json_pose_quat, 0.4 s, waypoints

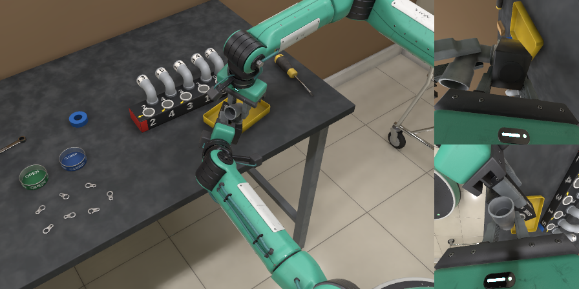R 646 -297 166, 7 -17 -98, 86 -48 14, 27. L 692 -286 122, 5 -96 -28, 31 28 -91, 46. Camera 592 586 1002, 8 -67 -74, -99 -10 -2
{"right": {"position": [0.646, -0.297, 0.166], "rotation": [0.090, 0.861, 0.501, -0.013], "gripper": 0.027}, "left": {"position": [0.692, -0.286, 0.122], "rotation": [0.116, 0.112, 0.791, -0.590], "gripper": 0.046}}

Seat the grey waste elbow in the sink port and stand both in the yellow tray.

{"right": {"position": [0.646, -0.298, 0.169], "rotation": [0.084, 0.866, 0.492, -0.014], "gripper": 0.000}, "left": {"position": [0.692, -0.287, 0.121], "rotation": [0.116, 0.113, 0.791, -0.590], "gripper": 0.036}}
